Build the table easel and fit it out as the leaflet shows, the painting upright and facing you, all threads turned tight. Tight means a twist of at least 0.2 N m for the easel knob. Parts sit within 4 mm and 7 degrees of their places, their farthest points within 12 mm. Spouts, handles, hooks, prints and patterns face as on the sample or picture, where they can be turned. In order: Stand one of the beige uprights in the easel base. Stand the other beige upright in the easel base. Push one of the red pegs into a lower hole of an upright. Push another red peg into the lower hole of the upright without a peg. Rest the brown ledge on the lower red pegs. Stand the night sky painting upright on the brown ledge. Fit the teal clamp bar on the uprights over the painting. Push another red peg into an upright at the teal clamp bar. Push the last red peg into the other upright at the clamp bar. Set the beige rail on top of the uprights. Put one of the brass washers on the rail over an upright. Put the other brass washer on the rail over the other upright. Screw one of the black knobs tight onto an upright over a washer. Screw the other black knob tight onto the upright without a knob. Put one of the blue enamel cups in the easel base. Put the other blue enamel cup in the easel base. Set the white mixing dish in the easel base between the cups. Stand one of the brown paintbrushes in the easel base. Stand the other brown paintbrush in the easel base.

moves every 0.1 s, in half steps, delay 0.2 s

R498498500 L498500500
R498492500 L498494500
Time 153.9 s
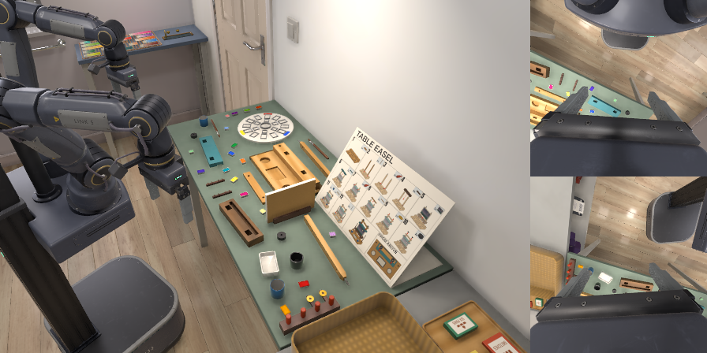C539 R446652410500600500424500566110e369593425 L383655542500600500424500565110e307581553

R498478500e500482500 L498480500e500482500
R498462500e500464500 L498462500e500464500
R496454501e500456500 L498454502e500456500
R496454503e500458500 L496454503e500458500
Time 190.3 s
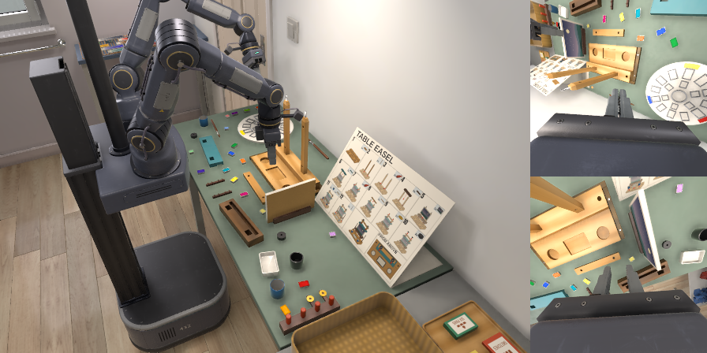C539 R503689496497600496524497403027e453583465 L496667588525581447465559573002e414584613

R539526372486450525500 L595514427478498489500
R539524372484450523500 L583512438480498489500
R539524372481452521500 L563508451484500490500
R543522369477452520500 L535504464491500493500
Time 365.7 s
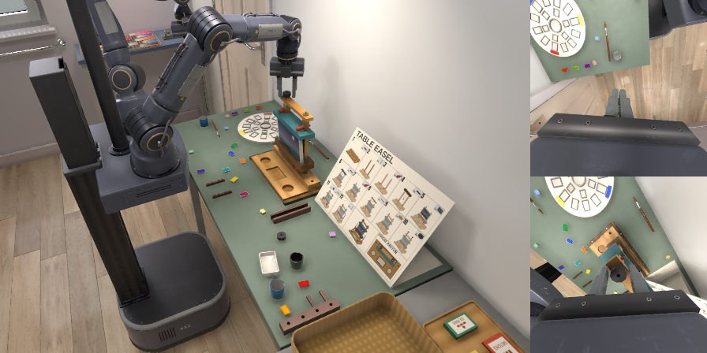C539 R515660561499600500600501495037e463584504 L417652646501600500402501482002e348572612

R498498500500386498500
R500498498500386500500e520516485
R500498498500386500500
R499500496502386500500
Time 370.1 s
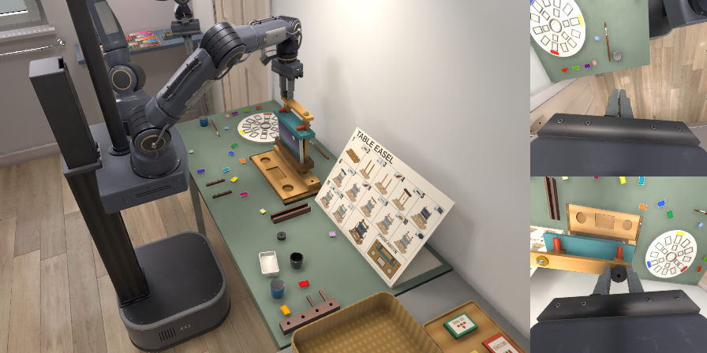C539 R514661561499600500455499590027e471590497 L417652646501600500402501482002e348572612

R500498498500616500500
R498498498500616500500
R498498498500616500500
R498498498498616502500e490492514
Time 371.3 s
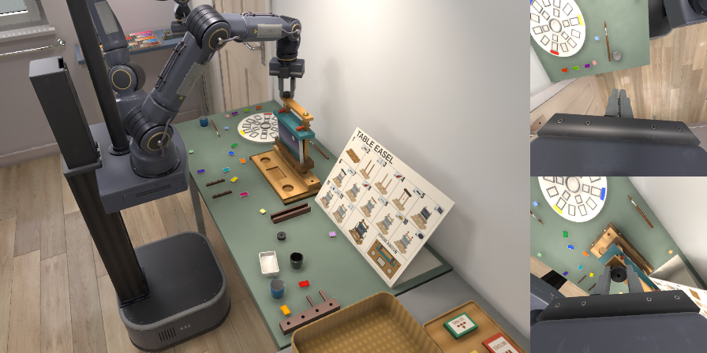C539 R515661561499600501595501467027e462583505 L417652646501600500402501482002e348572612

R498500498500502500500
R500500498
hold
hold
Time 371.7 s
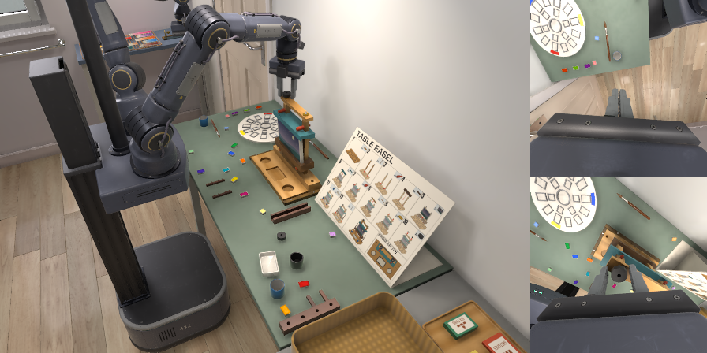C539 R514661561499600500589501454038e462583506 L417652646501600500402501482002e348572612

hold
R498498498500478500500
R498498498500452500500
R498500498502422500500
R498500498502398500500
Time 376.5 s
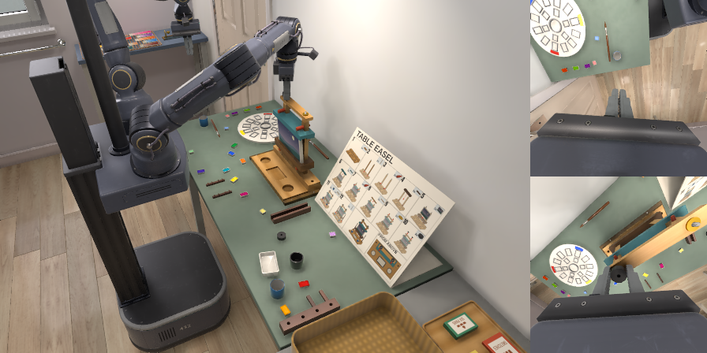C539 R515661561500600501484501401028e481602490 L417652646501600500402501482002e348572612

R498498498498534502500
R498498498500534502500
R496498499500540500500
R496498499498564502500
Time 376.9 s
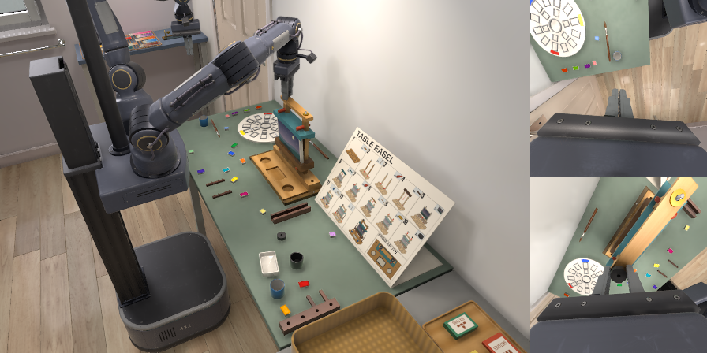C539 R515661561500600501453501412028e480600490 L417652646501600500402501482002e348572612

R498498498498590502500e493490509
R498498498500602502500
R498498498500602502500
R498498498500482500500
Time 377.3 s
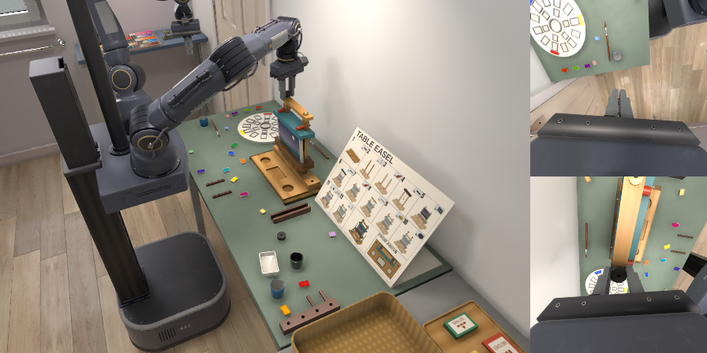C539 R515661561500600501412500453028e477597491 L417652646501600500402501482002e348572612

hold
hold
hold
hold
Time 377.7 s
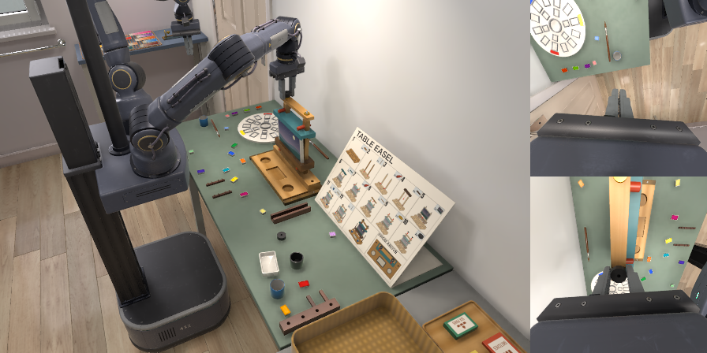C539 R515661561500600501416501446028e477597491 L417652646501600500402501482002e348572612

R498498498500508500500
R498498498500518500500
R498498498500522500500
R498498498500522500500
R498498498500522500500
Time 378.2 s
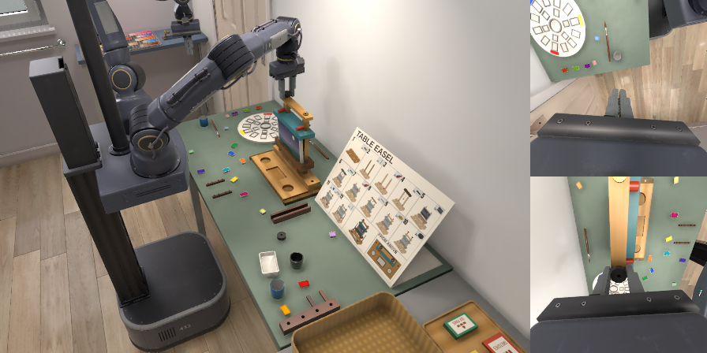C539 R515661561500600501413501451028e477597492 L417652646501600500402501482002e348572612

R500498498500520500500e502504502
R500498500500514500500
hold
R498498498
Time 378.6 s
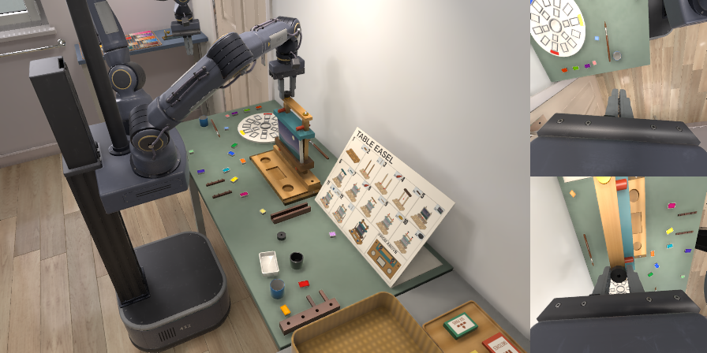C539 R515661561500600501407501464028e477596492 L417652646501600500402501482002e348572612

hold
R498498498500502500500
R498498498500508500500
R498498498500516500500
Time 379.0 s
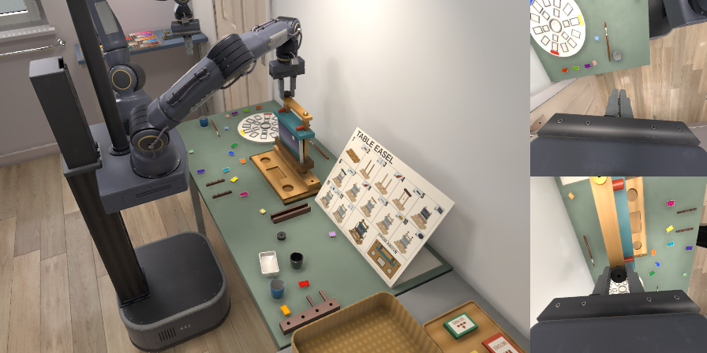C539 R515661561500600501406501466028e477597492 L417652646501600500402501482002e348572612

R498498498500520500500
R500498498500520500500
R500498500500518500500
R500498498500518500500
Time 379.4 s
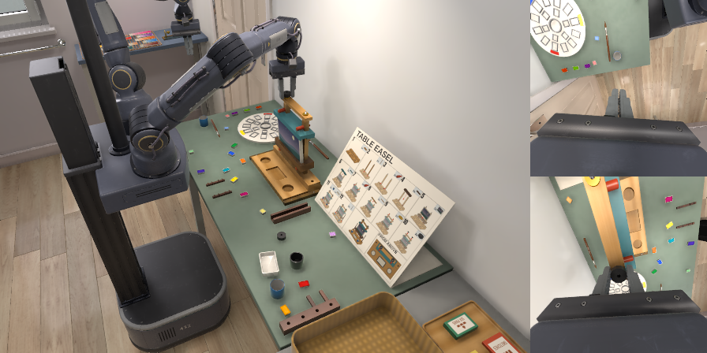C539 R515661561500600501403501474028e476596492 L417652646501600500402501482002e348572612

hold
R498498498500506500500
hold
hold
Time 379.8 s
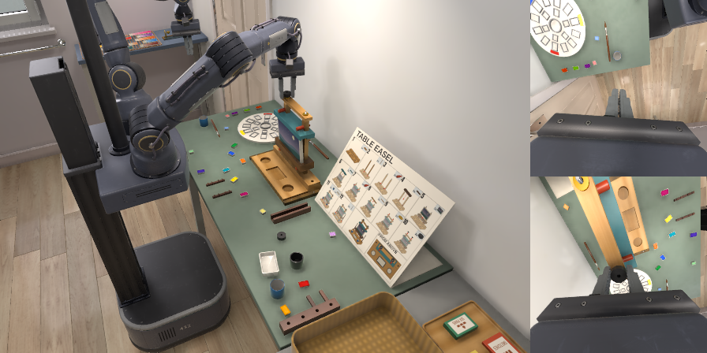C539 R515661561500600500401500484028e476596492 L417652646501600500402501482002e348572612

R500498498500502500515
hold
hold
hold
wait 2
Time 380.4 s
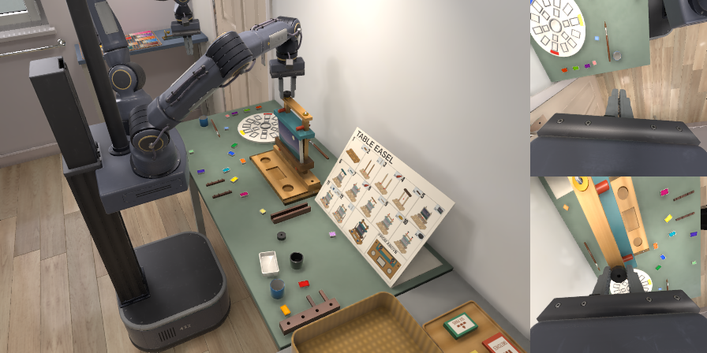C539 R515661561500600500401500485036e476596492 L417652646501600500402501482002e348572612

hold
hold
R498482498
R497466496
R495454483500498500500
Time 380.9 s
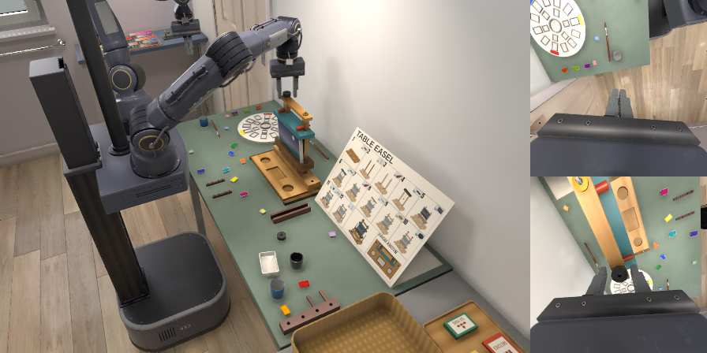C539 R515660561500600500401500485043e476595493 L417652646501600500402501482002e348572612

R493456461500494500500
R492470426500488500500
R489490396500482500500
R486498377500478500500e451476411
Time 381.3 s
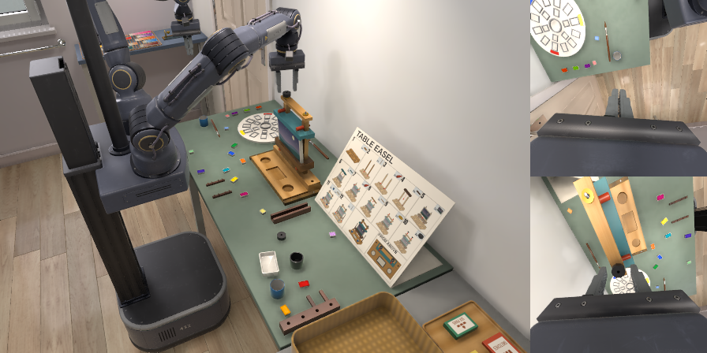C539 R514652557500600500401501483043e473592490 L417652646501600500402501482002e348572612

R486502370500476500500
R487514372500476502500
R486526370500476502500
R486542379500474500500
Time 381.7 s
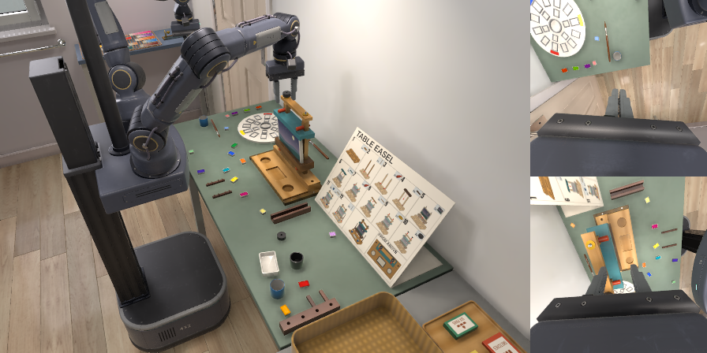C539 R512652533501600501405501469043e462587472 L417652646501600500402501482002e348572612

R487558387498474500500
R488574392498474500500
R489586400500474500500
R489594411500476500500e496516464
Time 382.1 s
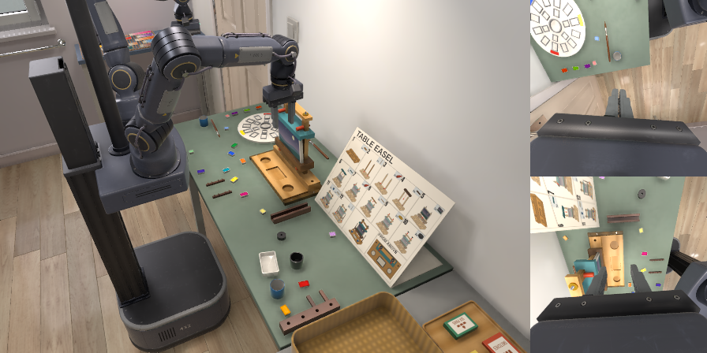C539 R510663504500600500414500450043e447583460 L417652646501600500402501482002e349572612

R490598416500478500500e508526460
R490602416498476498500e511534460
R490600418498476498500
R491598420500478500500
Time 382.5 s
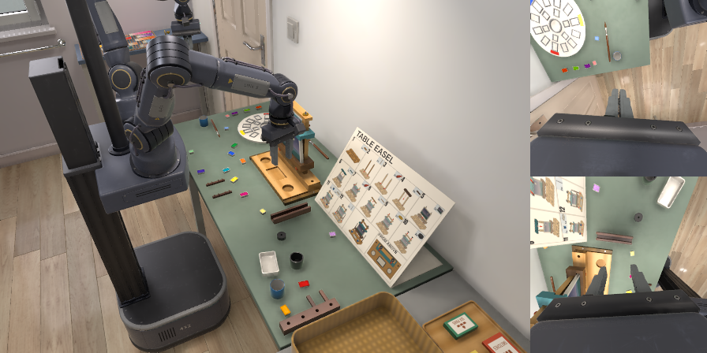C539 R508680487499600501422500437043e447586454 L417652646501600500402501482002e349572612

R491596422500478500500
R490588429500480498500
R492572440500484498500
R493546461500488500500
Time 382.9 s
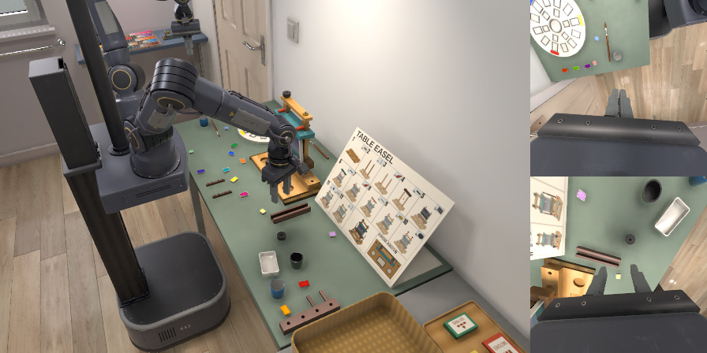C539 R507702470499600500434500425043e451595445 L417652646501600500402501482002e349572612

R496526476
R498512488498498498500
R497506496498498498500
hold
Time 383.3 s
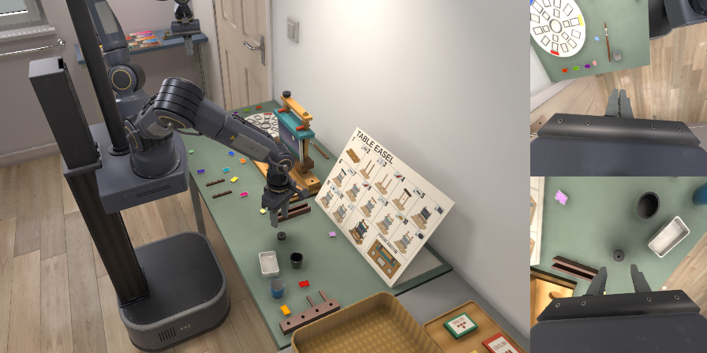C539 R506714460499600501442500419043e453602439 L417652646501600500402501482002e349572612

R498498498
hold
hold
hold
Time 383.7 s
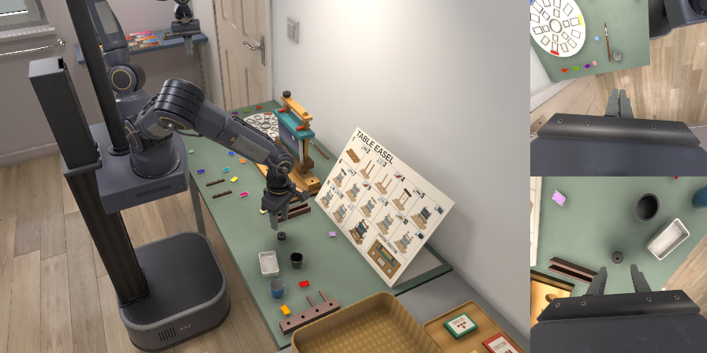C539 R506715460500600500442500418043e453602439 L417652646501600500402501482002e349572612

hold
hold
R498498502
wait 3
R500510500
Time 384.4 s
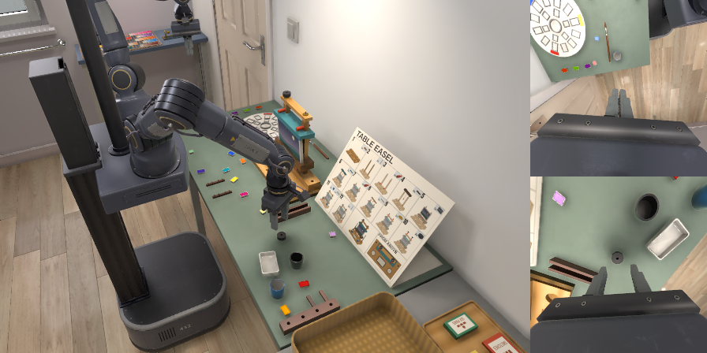C539 R506715460500600500442500418043e453602440 L417652646501600500402501482002e349572612

R502524502
R504540501502498500500
R504550499
R502548500
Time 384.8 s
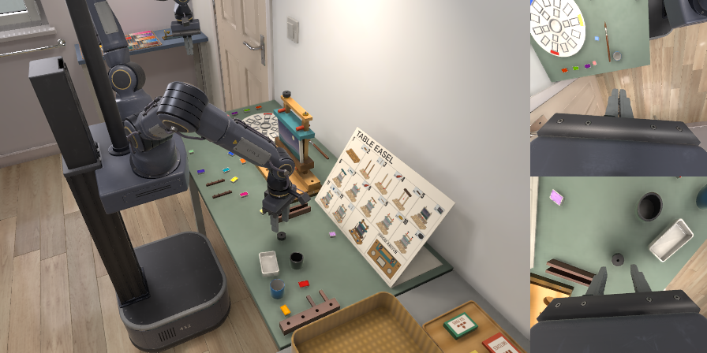C539 R507718460500600500442500418043e454604439 L417652646501600500402501482002e349572612

R500542500e519532493
R500528502e513526492
R498518500
R498508500
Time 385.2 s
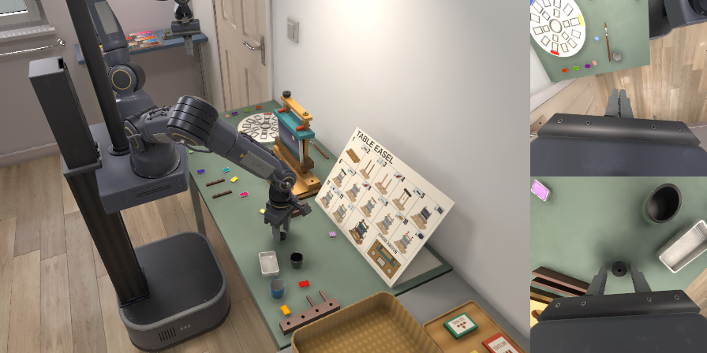C539 R507728460500600501443500418043e459611437 L417652646501600500402501482002e349572612

hold
R498498500
R498498500500500500471
hold
R498498500
hold
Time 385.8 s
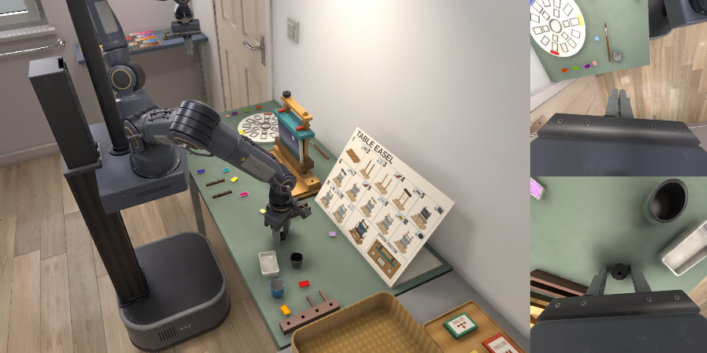C539 R507730460500600501443500418043e460614437 L417652646501600500402501482002e349572612

hold
hold
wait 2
R498484500
R498466502
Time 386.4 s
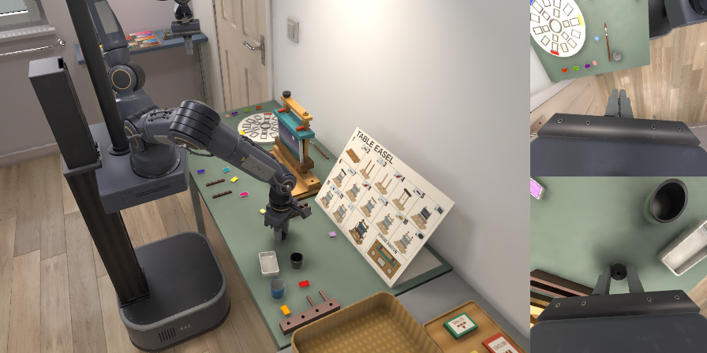C539 R507730460500600501443500418027e460614437 L417652646501600500402501482002e349572612

R502450510
R504438524
R512426545
R516418562
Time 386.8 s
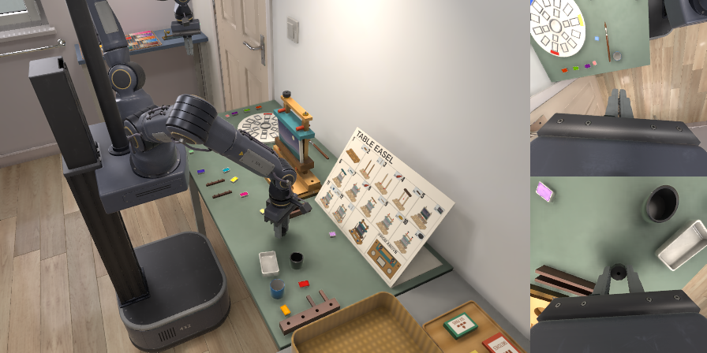C539 R508724461500600501443500418027e458610438 L417652646501600500402501482002e349572612

R520414574
R523408579
R523408579
R523406579e503476532
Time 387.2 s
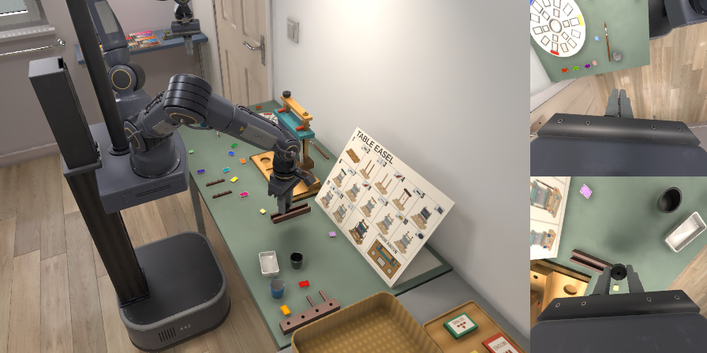C539 R511708473500600500443500418027e457600444 L417652646501600500402501482002e349572612

R522404582e505480532
R521406578e510484533
R523406579
R523408577
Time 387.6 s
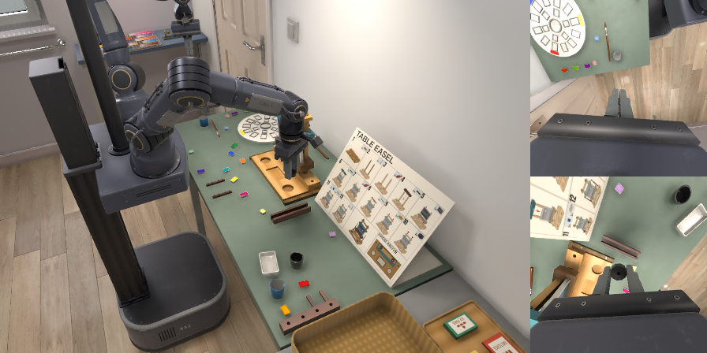C539 R517685492500600500443500418027e458593454 L417652646501600500402501482002e349572612

R524406581
R523406579
R521406580
R521408578500502500500
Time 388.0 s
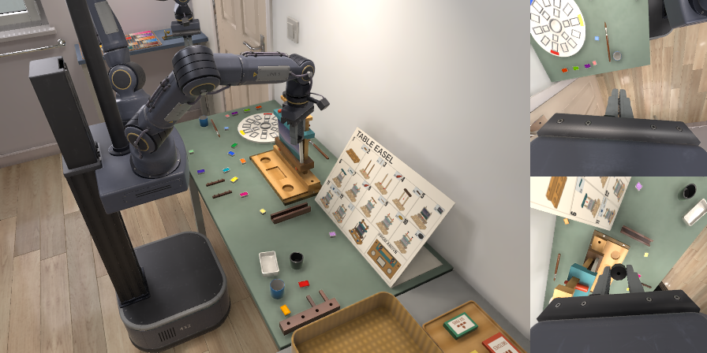C539 R522665509500600501443500418027e463592463 L417652646501600500402501482002e348572612

R519420568
R516434560
R511472543
R506506525
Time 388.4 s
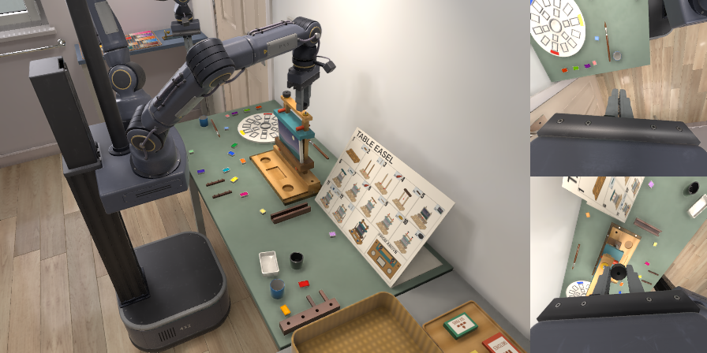C539 R526649524499600500443500418027e468592471 L417652646501600500402501482002e348572612

R504522510
R500522502
R498516498
R498508498
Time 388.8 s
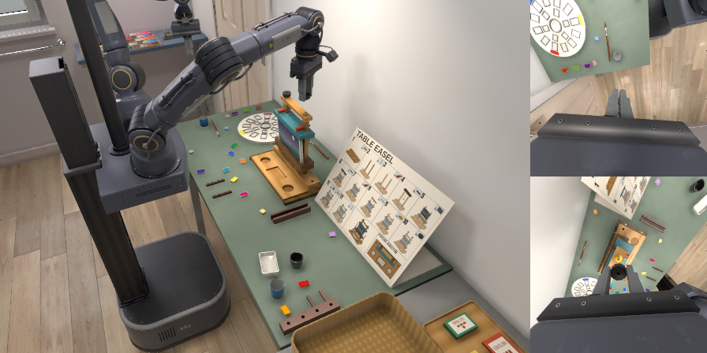C539 R528647530500600500443500418027e471594477 L417652646501600500402501482002e348572612

R498502498
hold
R498500498
hold
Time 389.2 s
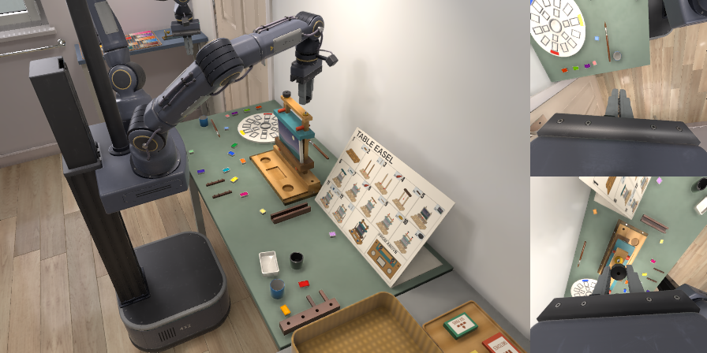C539 R528650530500600500442500418027e472594476 L417652646501600500402501482002e348572612

hold
R498498500
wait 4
R498510498e507508495
R500522498
R500528498
R500524498
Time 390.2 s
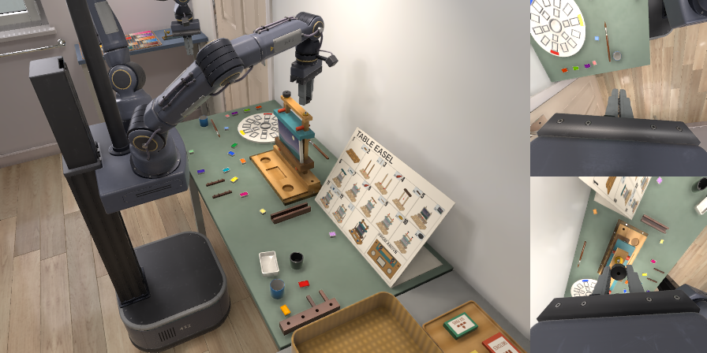C539 R528651530500600500442500418027e473595475 L417652646501600500402501482002e348572612

R498518498
R498514498
R498512500
R498510500
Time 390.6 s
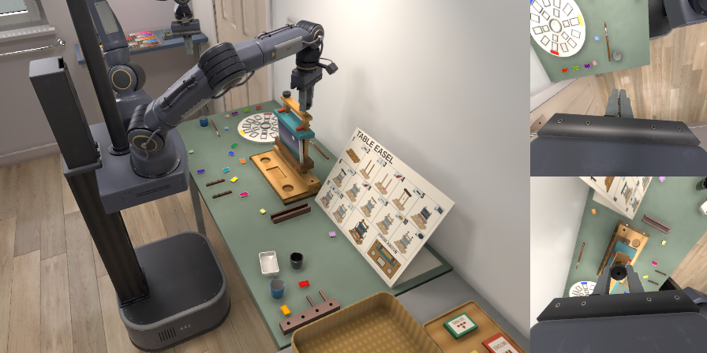C539 R529656530500600500442500418027e473596475 L417652646501600500402501482002e348572612

R500508500
R500504498
R498502498
hold
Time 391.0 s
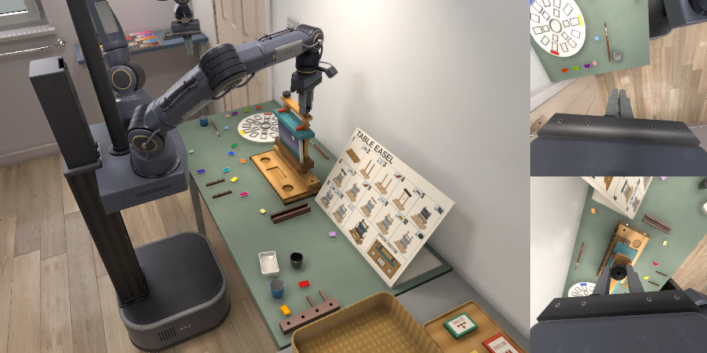C539 R529659530500600500443500418027e474597474 L417652646501600500402501482002e348572612

hold
R500502500500522500500
R500502500500548500500
R498502498500576502500
R498502498500596502500
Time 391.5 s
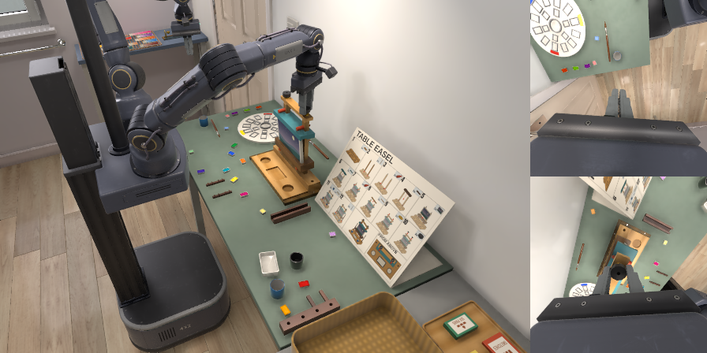C539 R529659530500600500438500421027e473596475 L417652646501600500402501482002e349572612

R498502498500608500500e494490511
R498502498500608502500
R498502498500610502500
R498502498498608502500
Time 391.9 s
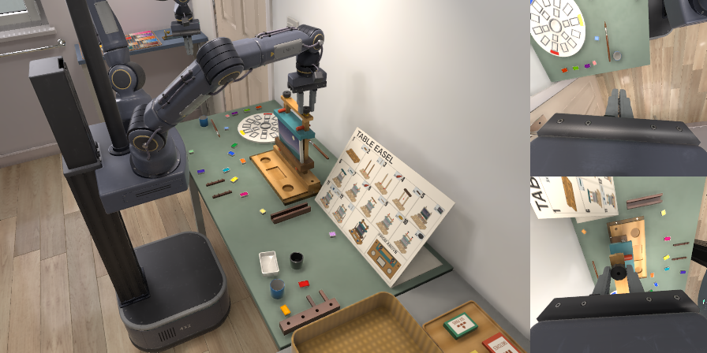C539 R529659530500600501401500484027e471593477 L417652646501600500402501482002e348572612

R496502499500610502500
R496502499500610502500
R496502501500608502500e498494512
R498502500500608502500
